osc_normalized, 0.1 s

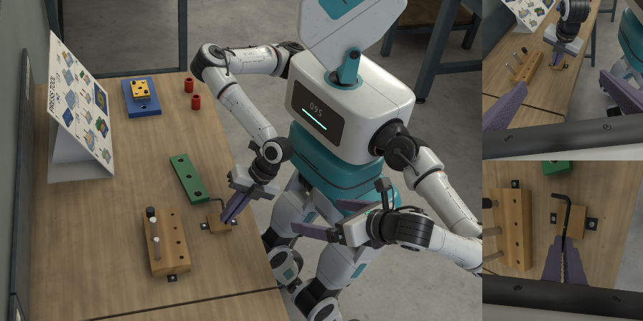R 428 18 63, 41 -19 -89, -80 38 -46, 5. L 361 278 280, 9 -82 -57, -100 -5 -8, 128. Base. Camera 1033 856 1220, -45 -59 -68, -83 56 6

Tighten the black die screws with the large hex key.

[-0.029, -0.146, 0.021, 0.047, 0.071, -0.149, 1.00, 0.000, 0.000, 0.000, 0.000, 0.000, 0.000, -1.00, 0.000, 0.000, 0.000]
